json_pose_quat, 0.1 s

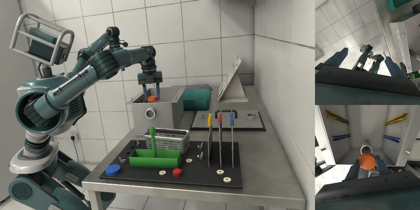R 485 -36 187, 0 0 -100, 99 -11 0, 46. L 327 329 302, 0 0 -100, 49 -87 0, 110. Base. Camera 406 -1139 464, 9 96 -27, 99 -12 -10
{"right": {"position": [0.485, -0.036, 0.187], "rotation": [0.001, 0.745, 0.667, 0.000], "gripper": 0.046}, "left": {"position": [0.327, 0.329, 0.302], "rotation": [0.002, 0.967, 0.255, -0.001], "gripper": 0.110}, "base": [0.000, 0.000, 0.000]}

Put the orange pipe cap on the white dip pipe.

{"right": {"position": [0.486, -0.028, 0.172], "rotation": [0.002, 0.745, 0.667, 0.000], "gripper": 0.036}, "left": {"position": [0.327, 0.330, 0.302]}}
